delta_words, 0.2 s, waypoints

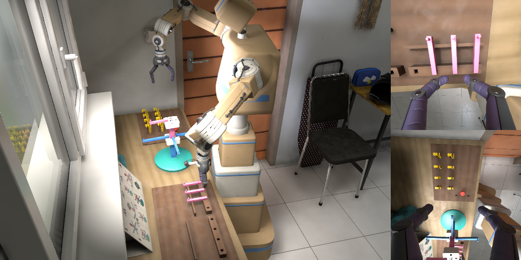R -191 828 1714, 0 100 0, 97 0 24, 90, tips 0 -53 146, 0 53 147. L 28 1089 1150, 0 100 1, -21 -1 98, 28, tips 0 23 146, 0 -22 147. Base. Camera 1177, 0 57 82, 100 1 0

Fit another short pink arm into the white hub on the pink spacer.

R close 1t500499500i500500500 L left 1 down 5 near 1 close 1t500500500i500500500 B500500500
